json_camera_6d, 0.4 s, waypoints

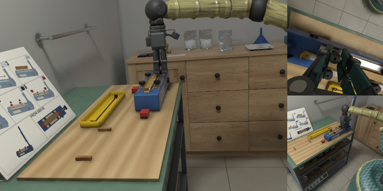R 70 -111 1234, 10 96 28, -12 29 -95, 21. Base. Camera 353, -10 -96 -28
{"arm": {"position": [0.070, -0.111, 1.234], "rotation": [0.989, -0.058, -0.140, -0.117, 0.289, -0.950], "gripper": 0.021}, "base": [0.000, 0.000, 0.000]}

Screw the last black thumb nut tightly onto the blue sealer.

{"arm": {"position": [0.071, -0.103, 1.236], "rotation": [0.880, 0.048, -0.473, -0.465, 0.290, -0.836], "gripper": 0.013}, "base": [0.000, 0.000, 0.001]}
